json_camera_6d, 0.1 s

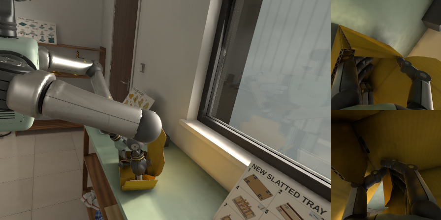R -115 355 978, 7 91 40, -5 -40 92, 2, tips 0 -7 140, 23 -3 137, 0 12 144, -23 13 146. L -172 244 1124, 50 70 51, 57 -71 41, 55, tips 0 35 144, 23 -34 147, 0 -38 146, -23 -38 146. Base. Camera 669, 15 -94 -31
{"right": {"position": [-0.115, 0.355, 0.978], "rotation": [-0.996, 0.087, -0.016, -0.050, -0.396, 0.917], "gripper": 0.002, "thumb": [0.000, -0.007, 0.140], "index": [0.023, -0.003, 0.137], "middle": [0.000, 0.012, 0.144], "ring": [-0.023, 0.013, 0.146]}, "left": {"position": [-0.172, 0.244, 1.124], "rotation": [-0.651, -0.085, 0.754, 0.570, -0.711, 0.411], "gripper": 0.055, "thumb": [0.000, 0.035, 0.144], "index": [0.023, -0.034, 0.147], "middle": [0.000, -0.038, 0.146], "ring": [-0.023, -0.038, 0.146]}, "base": [0.000, 0.000, 0.000]}

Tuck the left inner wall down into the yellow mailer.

{"right": {"position": [-0.121, 0.373, 0.979], "rotation": [-0.996, 0.080, -0.029, -0.057, -0.378, 0.924], "gripper": 0.025, "thumb": [0.000, -0.024, 0.146], "index": [0.023, 0.025, 0.147], "middle": [0.000, 0.020, 0.148], "ring": [-0.023, 0.015, 0.146]}, "left": {"position": [-0.173, 0.251, 1.127], "rotation": [-0.632, -0.148, 0.761, 0.650, -0.636, 0.416], "gripper": 0.060, "thumb": [0.000, 0.039, 0.144], "index": [0.023, -0.030, 0.146], "middle": [0.000, -0.038, 0.146], "ring": [-0.023, -0.038, 0.146]}, "base": [0.000, 0.000, 0.001]}
